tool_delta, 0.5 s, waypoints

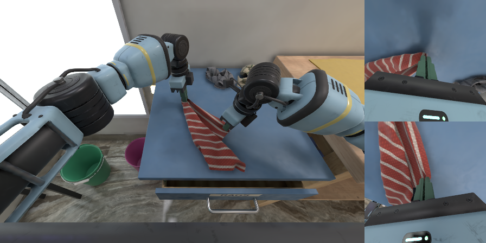R 160 406 295, -11 99 13, 77 0 64, 2. L 11 406 442, 17 98 -4, 27 -1 96, 2. Base. Head 0 52. Camera 570, 0 79 62, 100 0 0

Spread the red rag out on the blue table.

R538527435500503467502 L516496426492501490503 B500500500
